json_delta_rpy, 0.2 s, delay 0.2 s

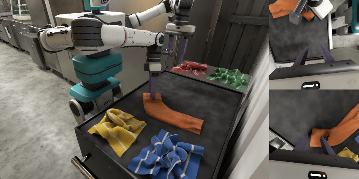R 423 -1 977, 7 -9 -99, 61 -78 12, 58. L 435 185 1107, 0 -9 -100, -100 0 0, 57. Base. Camera 732 -537 1382, -52 67 -53, 79 62 0

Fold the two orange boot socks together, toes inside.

{"right": {"position": {"x": 1.9, "y": -1.8, "z": -0.1}, "rotation": {"roll": -0.6, "pitch": -0.5, "yaw": 0.0}, "grip": 0.36}}
